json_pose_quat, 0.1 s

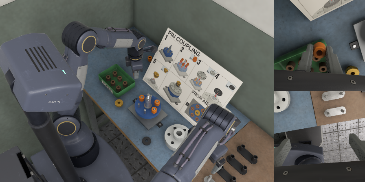R 351 -230 276, 0 0 -100, 0 -100 0, 110. L 458 305 89, 1 0 -100, -42 -91 0, 22. Base. Camera -32 -420 1133, 34 49 -80, 82 -57 0
{"right": {"position": [0.351, -0.230, 0.276], "rotation": [0.000, 1.000, 0.000, -0.001], "gripper": 0.110}, "left": {"position": [0.458, 0.305, 0.089], "rotation": [0.001, -0.977, 0.213, -0.003], "gripper": 0.022}, "base": [0.000, 0.000, 0.000]}

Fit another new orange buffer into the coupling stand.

{"right": {"position": [0.351, -0.230, 0.277]}, "left": {"position": [0.432, 0.258, 0.104], "rotation": [0.000, -0.977, 0.214, -0.002], "gripper": 0.010}}
